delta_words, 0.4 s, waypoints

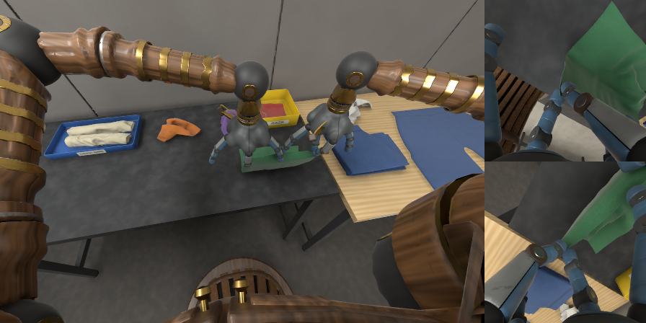R 258 511 420, -1 100 0, -4 0 100, 0, tips 0 -11 182, 116 0 177, 0 7 182, -115 0 177. L 15 509 375, -1 100 0, -3 0 100, 0, tips 0 5 181, 115 0 177, 0 -11 183, -115 0 177. Base. Head -10 54. Camera 647, 0 81 58, 100 0 0

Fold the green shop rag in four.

R right 5 down 25 near 30 tipaway 0t500520488i500500500m500475486r500500500 L right 5 down 25 near 30 tipaway 0t500482490i500500500m500526484r500500500 B500500500
